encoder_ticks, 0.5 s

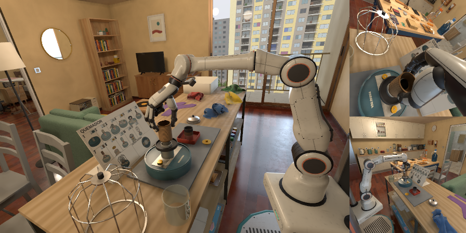R joints 15 11 81 6 73 -69, 668 -53 1063, -1 -1 -100, 89 45 -1, 57, tips 21 25 177, 34 104 178, 9 104 178, -14 61 79, -31 59 72. Torso joints 367. Camera 456 656 1426, 20 -89 -40, -98 -18 -8
2215,2170,2967,2117,2879,1261,57,21,25,177,34,104,178,9,104,178,-14,61,79,-31,59,72,367

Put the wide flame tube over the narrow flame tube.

2212,2167,3007,2133,2838,1260,43,22,41,175,33,96,177,9,96,176,-14,62,79,-30,59,72,367
